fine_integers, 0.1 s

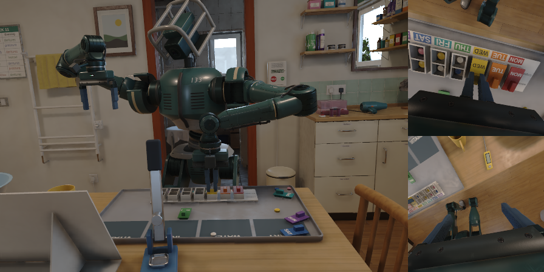R 351 -223 1112, 0 0 -100, 0 -100 0, 110. L 378 180 845, 0 0 -100, -23 97 0, 11. Base. Camera 1239 435 1191, -94 -30 -19, -29 95 -5
35141,-22341,111163,31415,4,8,11000,37818,17993,84544,-3648,31185,-51,1083,0,0,0

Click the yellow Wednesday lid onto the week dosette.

35142,-22372,111138,31418,4,7,11000,37745,18053,84483,-3650,31198,-5,2383,-14,5,-1
